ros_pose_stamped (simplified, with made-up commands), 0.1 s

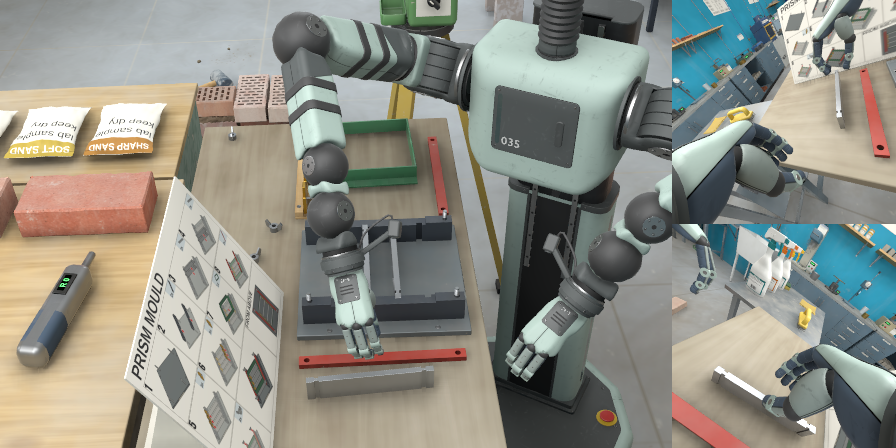R 552 -70 104, -14 24 -96, 87 50 -1, 25, tips 13 20 105, 17 58 105, 3 58 105, -11 58 102. L 478 134 103, -5 -30 -95, -98 21 -2, 24, tips 13 -21 105, 18 -58 105, 3 -58 105, -10 -59 102. Base. Camera 1345 390 1065, -65 -43 -63, -51 86 -5
right_pose: {position: {x: 0.5523, y: -0.0698, z: 0.1042}, orientation: {x: -0.497, y: -0.856, z: -0.068, w: 0.123}}
right_gripper: {position: 0.0251}
right_thumb: {thumb_x: 0.0126, thumb_y: 0.0204, thumb_z: 0.1046}
right_index: {index_x: 0.0173, index_y: 0.0584, index_z: 0.1051}
right_middle: {middle_x: 0.0032, middle_y: 0.0578, middle_z: 0.1054}
right_ring: {ring_x: -0.0109, ring_y: 0.0585, ring_z: 0.1016}
left_pose: {position: {x: 0.4784, y: 0.1336, z: 0.1032}, orientation: {x: 0.618, y: -0.771, z: 0.103, w: 0.113}}
left_gripper: {position: 0.0243}
left_thumb: {thumb_x: 0.0130, thumb_y: -0.0209, thumb_z: 0.1046}
left_index: {index_x: 0.0176, index_y: -0.0578, index_z: 0.1051}
left_middle: {middle_x: 0.0035, middle_y: -0.0577, middle_z: 0.1050}
left_ring: {ring_x: -0.0103, ring_y: -0.0588, ring_z: 0.1024}
base: {forward: 0.0000, left: 0.0000, turn_left: 0.000}

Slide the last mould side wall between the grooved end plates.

right_pose: {position: {x: 0.5839, y: -0.1044, z: 0.0964}, orientation: {x: -0.424, y: -0.894, z: -0.060, w: 0.132}}
right_gripper: {position: 0.0254}
right_thumb: {thumb_x: 0.0124, thumb_y: 0.0210, thumb_z: 0.1049}
right_middle: {middle_x: 0.0032, middle_y: 0.0579, middle_z: 0.1054}
left_pose: {position: {x: 0.4918, y: 0.0931, z: 0.1034}, orientation: {x: 0.680, y: -0.717, z: 0.112, w: 0.104}}
left_gripper: {position: 0.0250}
left_thumb: {thumb_x: 0.0132, thumb_y: -0.0214, thumb_z: 0.1046}
left_middle: {middle_x: 0.0035, middle_y: -0.0572, middle_z: 0.1050}
left_ring: {ring_x: -0.0104, ring_y: -0.0582, ring_z: 0.1026}
